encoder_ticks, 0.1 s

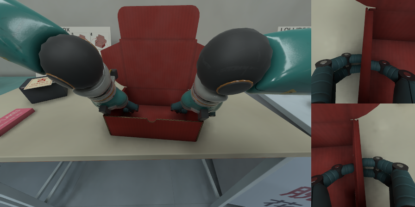R joints 61 42 -71 118 -156 95 1, 461 -121 23, 58 -14 -80, -14 -99 7, 11, tips 0 -24 129, 12 4 129, -12 4 129. L joints 91 47 -106 115 -144 66 16, 483 119 12, 56 1 -83, -5 -100 -5, 6, tips 0 16 128, 12 -7 130, -12 -7 131. Torso joints 475. Base. Head 0 35. Camera 194 0 245, 82 0 -57, 0 -100 0
2742,2520,1245,3389,272,3131,2063,11,0,-24,129,12,4,129,-12,4,129,3081,2578,844,3354,405,2798,2231,6,0,16,128,12,-7,130,-12,-7,131,475,0,0,2048,2048,2446

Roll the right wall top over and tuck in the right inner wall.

2752,2514,1228,3377,273,3123,2075,0,0,-17,126,12,-4,125,-12,-5,125,3069,2569,837,3348,368,2809,2249,0,0,13,128,12,-4,128,-12,-4,130,474,0,0,2048,2047,2445
